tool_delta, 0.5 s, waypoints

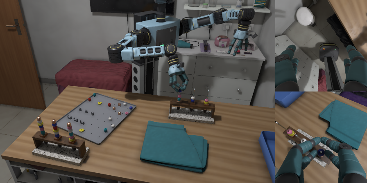R 233 623 1056, 24 75 -61, -93 0 -37, 0, tips 19 -8 130, 19 6 130, -19 15 131, -19 -16 131. L 623 518 1343, 0 100 0, -78 0 -62, 112, tips 19 66 131, 19 -66 131, -19 -66 131, -19 66 131. Base. Camera 1657, 0 52 86, 100 0 0

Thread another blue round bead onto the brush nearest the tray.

R488500512t500502499i500497499m500495498r500505498 L500500500500500500500 B500500500
